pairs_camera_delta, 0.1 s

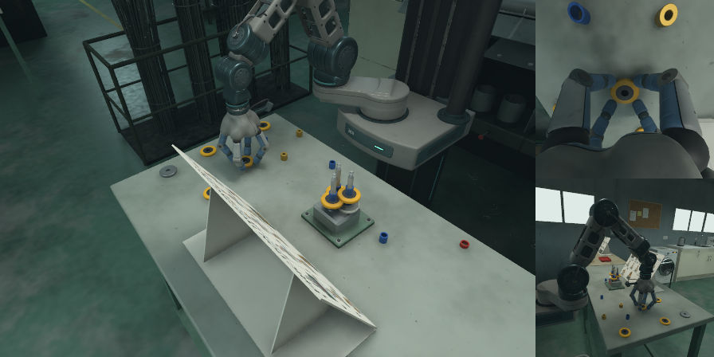R -67 -59 1037, 6 76 65, -18 65 -74, 47, tips 0 -33 157, 33 0 157, 0 34 158, -34 0 157. Base. Camera 1503, -6 -76 -65

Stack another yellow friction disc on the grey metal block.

position x=+3 y=-12 z=-16 grip=-15 thumb thumb_x=+0 thumb_y=+4 thumb_z=-1 index index_x=-4 index_y=+0 index_z=-1 middle middle_x=+0 middle_y=-4 middle_z=-1 ring ring_x=+5 ring_y=+0 ring_z=-1 | base forward=+0 left=+0 turn_left=+0.0
